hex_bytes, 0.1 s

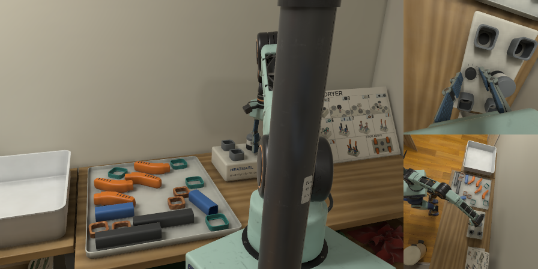R 227 504 1183, 0 100 1, -72 -1 70, 49. Base. Camera 608, 0 35 94, 100 -1 0

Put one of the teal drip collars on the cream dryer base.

8508137858027FA80EA4B800800800
